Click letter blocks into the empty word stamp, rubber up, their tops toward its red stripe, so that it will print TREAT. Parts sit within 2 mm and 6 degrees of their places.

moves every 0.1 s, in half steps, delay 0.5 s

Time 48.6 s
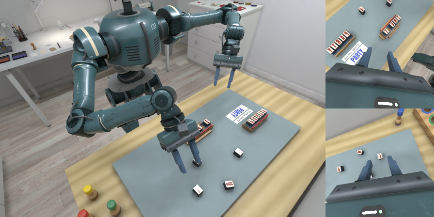C543 R518619311530580448413501451045e431601345 L557610400478582447408501539045e584568503

R528554494500514500500e553496546
R510546494e524510527
R501526496500502498500e506508508
R499508498
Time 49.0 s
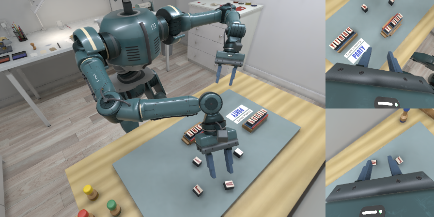C543 R539626308514579440403499477045e457589351 L559610402478582447408500538045e583568505

R499502498500500500500
hold
hold
hold
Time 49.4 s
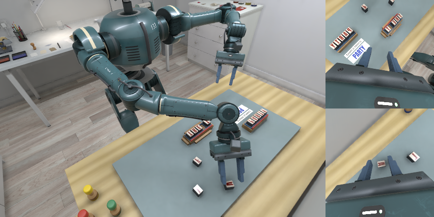C543 R547636307507579439401500488045e470587361 L559610402478582447408500538045e583568505

R500514502
R500526502
R500530502
R500526500
